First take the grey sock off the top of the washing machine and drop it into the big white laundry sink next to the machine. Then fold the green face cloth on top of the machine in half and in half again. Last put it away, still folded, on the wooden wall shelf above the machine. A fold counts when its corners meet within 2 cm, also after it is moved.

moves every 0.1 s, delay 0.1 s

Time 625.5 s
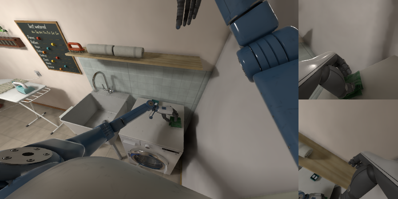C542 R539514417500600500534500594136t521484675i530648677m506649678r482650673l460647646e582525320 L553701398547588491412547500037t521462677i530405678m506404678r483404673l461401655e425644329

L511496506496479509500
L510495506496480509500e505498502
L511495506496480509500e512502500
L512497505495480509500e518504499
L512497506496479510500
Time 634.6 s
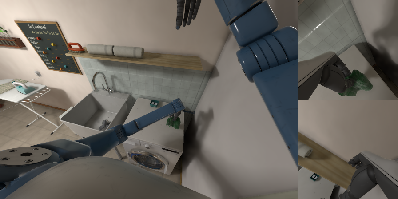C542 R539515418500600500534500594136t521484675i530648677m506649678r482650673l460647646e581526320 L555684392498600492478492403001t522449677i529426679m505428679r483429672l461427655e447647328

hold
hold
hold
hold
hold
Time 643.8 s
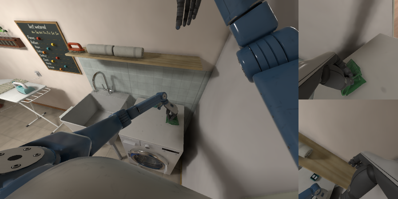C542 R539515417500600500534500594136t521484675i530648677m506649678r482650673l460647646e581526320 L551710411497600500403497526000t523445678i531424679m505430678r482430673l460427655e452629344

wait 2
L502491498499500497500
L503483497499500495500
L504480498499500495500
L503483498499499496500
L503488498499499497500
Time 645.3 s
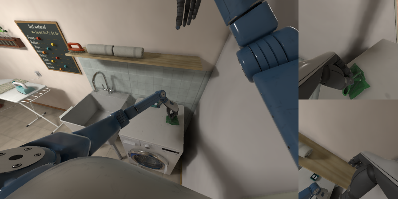C542 R539515417500600500534500594136t521484675i530648677m506649678r482650673l460647646e581526320 L553702410505600498403506525000t523444678i531424680m505429679r482430673l460427655e449630344

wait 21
L508489496
L515480493
L521470490500501499500
L518466489500501499500
L507460488500500498500
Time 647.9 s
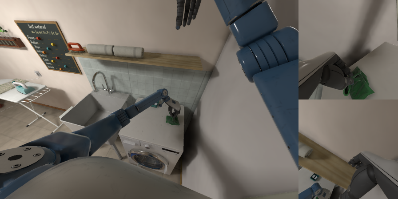C542 R539515417500600500534500594136t521484675i530648677m506649678r482650673l460647646e581526320 L558696409506600498403506525000t523444678i531424680m505429679r482430673l461427655e450628344

L493459489500500497500
L480460490499500497500
L473462491498500497500e472495504
L470463492498500497500
L470464492498500497500
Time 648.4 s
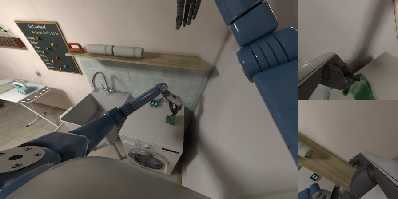C542 R539515417500600500534500594136t521484675i530648677m506649678r482650673l460647646e581526320 L554676404510599499404510525000t523444678i531424680m505429679r482430673l461427655e438628345

L471468491
L471472491498501499500
L471475491
L471477492
L475482492
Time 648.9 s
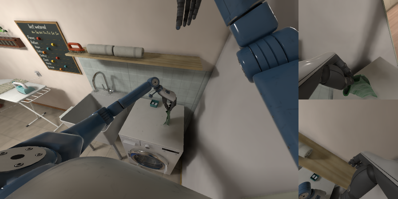C542 R539515417500600500534500594136t521484675i530648677m506649678r482650673l460647646e582526320 L539660400514599498404514526000t523444678i531424680m505429679r482430673l461427655e422626345

L480486493
L489492495
hold
hold
hold
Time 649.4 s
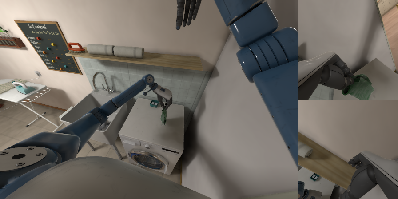C542 R539515417500600500534500594136t521484675i530648677m506649678r482650673l460647646e582526320 L531654397514599497404514526000t523444678i531424680m505429679r482430673l461427655e415625344

hold
hold
hold
hold
hold
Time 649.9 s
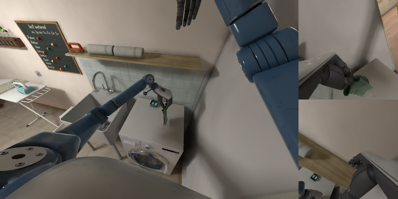C542 R539515417500600500534500594136t521484675i530648677m506649678r482650673l460647646e582526320 L531654397513599497404514526000t523444678i531424680m505429679r482430673l461427655e415625344

hold
hold
hold
hold
hold
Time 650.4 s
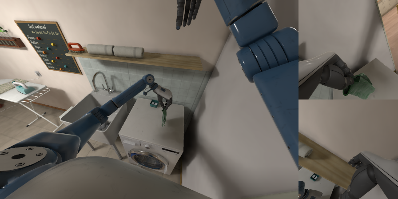C542 R539515417500600500534500594136t521484675i530648677m506649678r482650673l460647646e582526320 L531654397513599497404514526000t523444678i531424680m505429679r482430673l461427655e415625344

hold
hold
hold
hold
hold
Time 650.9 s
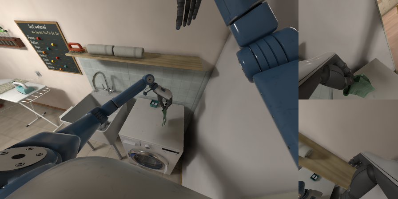C542 R539515417500600500534500594136t521484675i530648677m506649678r482650673l460647646e582526320 L531654397513599497404514526000t523444678i531424680m505429679r482430673l461427655e415625344

hold
hold
hold
hold
hold
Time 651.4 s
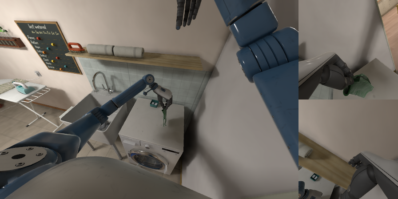C542 R539515417500600500534500594136t521484675i530648677m506649678r482650673l460647646e582526320 L531654397513599497404514526000t523444678i531424680m505429679r482430673l461427655e415625344

hold
hold
hold
hold
hold
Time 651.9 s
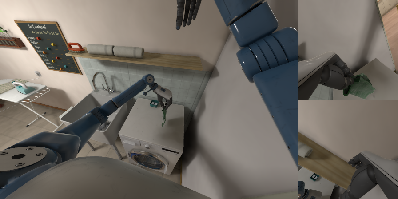C542 R539515417500600500534500594136t521484675i530648677m506649678r482650673l460647646e582526320 L531654397513599497404514526000t523444678i531424680m505429679r482430673l461427655e415625344

hold
hold
hold
hold
hold
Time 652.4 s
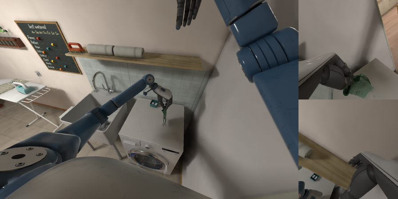C542 R539515417500600500534500594136t521484675i530648677m506649678r482650673l460647646e582526320 L531654397513599497404514526000t523444678i531424680m505429679r482430673l461427655e415625344

hold
hold
hold
hold
hold
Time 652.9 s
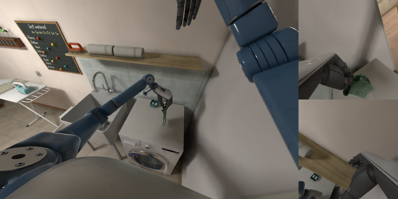C542 R539515417500600500534500594136t521484675i530648677m506649678r482650673l460647646e582526320 L531654397513599497404514526000t523444678i531424680m505429679r482430673l461427655e415625344

hold
hold
hold
hold
hold
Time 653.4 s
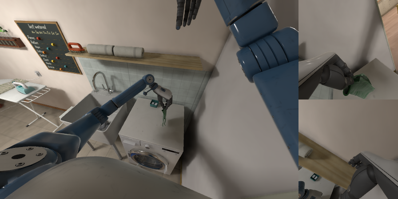C542 R539515417500600500534500594136t521484675i530648677m506649678r482650673l460647646e582526320 L531654397513599497404514526000t523444678i531424680m505429679r482430673l461427655e415625344

hold
hold
hold
L506506499500499500500
L513514499
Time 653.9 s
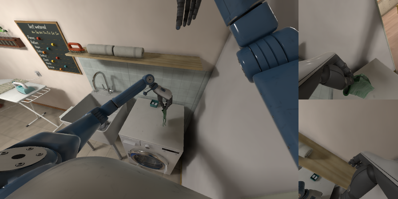C542 R539515417500600500534500594136t521485675i530648677m506649678r482650673l460647646e582526320 L531654398513599497404514526000t523444678i531424680m505429679r482430673l461427655e415625344

L519517501
L521515505
L522512508
L521512508
L522510509
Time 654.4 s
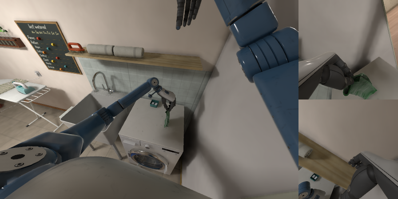C542 R539515417500600500534500594136t521484675i530648677m506649678r482650673l460647646e582526320 L541663401513599496404514525000t523444678i531424680m505429679r482430673l461427655e423627344

L522511508
L523512507
L523514505
L524515503
L525517501
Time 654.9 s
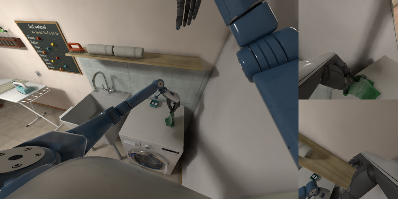C542 R539515417500600500534500594136t521484675i530648677m506649678r482650673l460647646e582526320 L552670405513599496404514525000t523444678i531424680m505429679r482430673l461427655e436627346

L525518499
L525518497
L525518495
L524518494
L520516494
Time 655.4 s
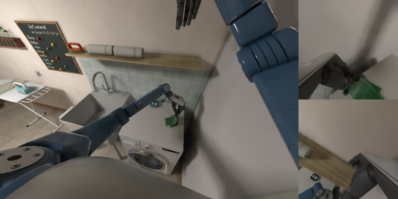C542 R539515417500600500534500594136t521484675i530648677m506649678r482650673l460647646e581526320 L565681405513599496404514525000t523444678i531424680m505429679r482430673l461427655e448627345

L517513494
L510507496
hold
hold
hold
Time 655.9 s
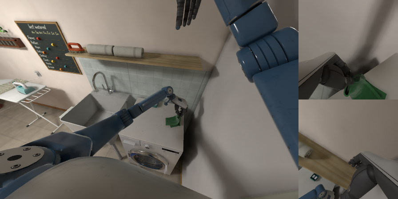C542 R539515417500600500534500594136t521484675i530648677m506649678r482650673l460647646e581526320 L571686404513599496404514525000t523444678i531424680m505429679r482430673l461427655e455628344

hold
hold
hold
hold
hold
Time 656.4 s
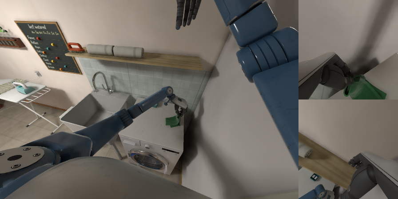C542 R539515417500600500534500594136t521484675i530648677m506649678r482650673l460647646e581526320 L571686404514599496404514525000t523444678i531424680m505429679r482430673l461427655e454628344

L500498498
hold
L498497498
L491490497
L482482497e483496506
L472474496e474496507
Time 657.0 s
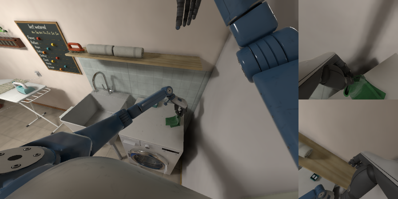C542 R539515417500600500534500594136t521484675i530648677m506649678r482650673l460647646e581526320 L569684403514599497404514525000t523444678i531424680m505429679r482430673l461427655e452629344

L467470496
L465467495
L466468496
L467472496
L468476497
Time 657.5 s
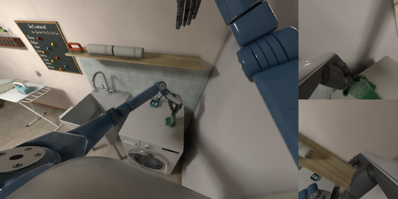C542 R539515417500600500534500594136t521484675i530648677m506649678r482650673l460647646e582526320 L555671402514599498404514525000t523444678i531424680m505429679r482430673l461427655e435628345

L469478497
L469479498
L468480498
L469481498
L473482498
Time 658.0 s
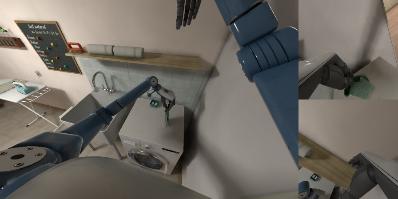C542 R539515417500600500534500594136t521484675i530648677m506649678r482650673l460647646e582526320 L537659401514599498404514525000t523444678i531424680m505429679r482430673l461427655e420626345

L480486498
L490492498
hold
hold
L501499499
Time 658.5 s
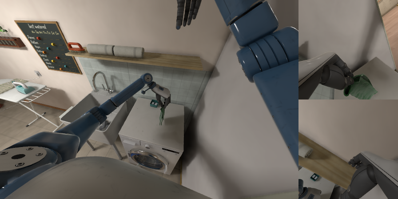C542 R539515417500600500534500594136t521484675i530648677m506649678r482650673l460647646e582526320 L528654401514599497404514525000t523444678i531424680m505429679r482430673l461427655e414624344

hold
hold
hold
hold
hold
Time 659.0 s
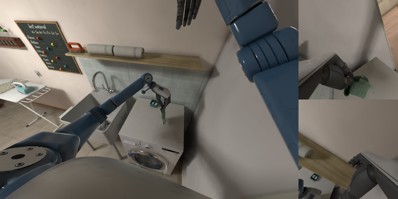C542 R539515417500600500534500594136t521484675i530648677m506649678r482650673l460647646e582526320 L528654401514599497404514525000t523444678i531424680m505429679r482430673l461427655e414624344

hold
hold
hold
hold
hold
